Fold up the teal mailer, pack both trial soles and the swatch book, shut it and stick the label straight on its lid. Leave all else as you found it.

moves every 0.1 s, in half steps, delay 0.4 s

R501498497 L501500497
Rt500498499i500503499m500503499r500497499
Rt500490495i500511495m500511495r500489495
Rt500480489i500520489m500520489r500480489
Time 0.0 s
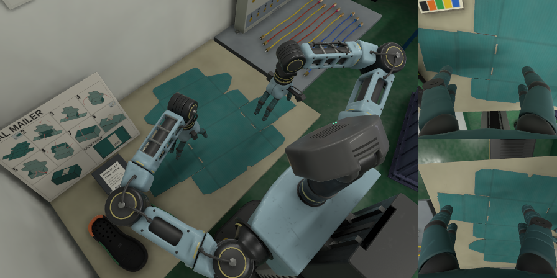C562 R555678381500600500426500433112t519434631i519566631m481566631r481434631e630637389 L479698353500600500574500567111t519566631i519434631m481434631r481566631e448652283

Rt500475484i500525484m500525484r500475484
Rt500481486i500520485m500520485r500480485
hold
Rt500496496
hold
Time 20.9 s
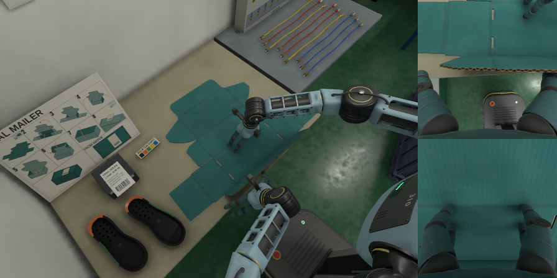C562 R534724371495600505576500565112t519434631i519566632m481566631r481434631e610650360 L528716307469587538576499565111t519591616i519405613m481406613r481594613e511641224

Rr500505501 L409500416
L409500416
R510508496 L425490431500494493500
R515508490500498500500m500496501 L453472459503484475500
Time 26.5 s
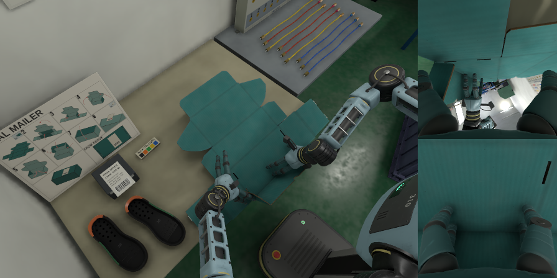C562 R570726348471591529572500570112t518434631i519566631m481567631r481434631e639651381 L523709327543563565443462573111t519591616i519405613m481405612r481594613e511639224

L544530505
Rt501501500 L525518503
L513510501m500501500
Rm500497500 Lm500500499
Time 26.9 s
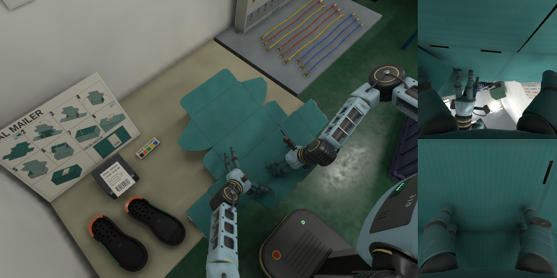C562 R570726348471591530572500569112t519433631i519566631m481566632r481434631e639651381 L534713331542562567436468570111t519591616i519405613m481405612r481594613e510639229

Rt500501500 L500500500m500499499
R499506503500500500500i500497501 L487492499
L468482494i500501501
Ri500497502m500498501r500502501 L441468485
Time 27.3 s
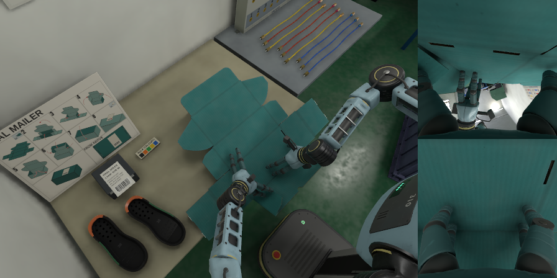C562 R570726348471591530572500570112t519433631i519566630m481566631r481434631e639651381 L537715331542562566436468570111t519591616i519405612m481408615r481594613e510640230

Rt500502501 L420460475500500500500
L412462459490506495500
L412470444479512490500
L416480435469516484500
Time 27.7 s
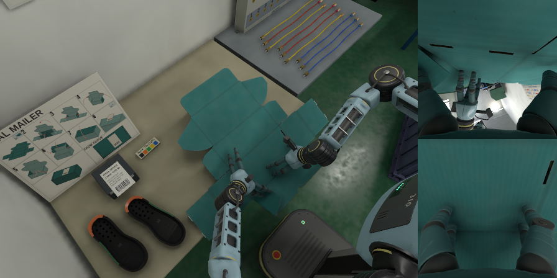C562 R570726348471591530572500570112t519433630i519566631m481566631r481433631e639651381 L533713330542562566436468570111t519591616i519405613m481406613r481594613e510640228

Rt499501501 L419488433462520481500
L414498443458522479500e491492565
L410510455458522479500
L412526470458522479500
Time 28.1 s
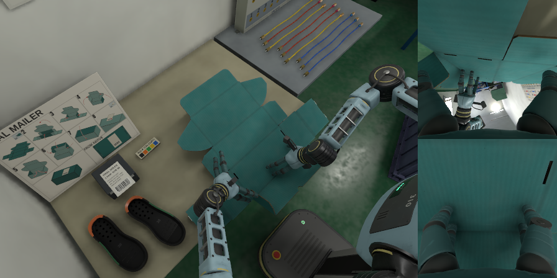C562 R570726348471591530572500570112t519434631i519566631m481566631r481434631e639651381 L520708323546565561438475574111t519591616i519406613m481406613r481594613e511638224

Rt500502501m500497502 L424544482459520481500
L464556504470516486500
L507564526480510491500
L536550538
